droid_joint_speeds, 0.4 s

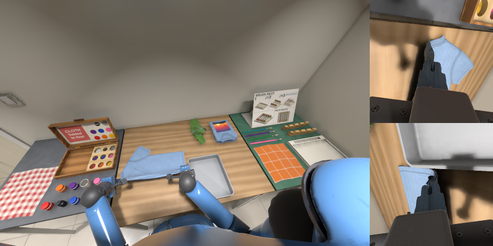R joints -39 -16 122 -25 -82 125, 399 -74 92, 56 -8 -83, -83 -6 -55, 5. L joints 28 -18 125 14 -79 64, 406 326 94, 52 1 -85, 85 1 52, 4. Torso joints 720. Base. Camera 108 -14 845, 67 -12 -74, -18 -98 0

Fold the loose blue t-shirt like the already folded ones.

[-0.01, -0.01, -0.06, 0.14, -0.15, 0.01, 1.00, -0.04, 0.04, -0.09, -0.17, -0.24, 0.04, 1.00, 0.000, 0.000, 0.000, 0.000]
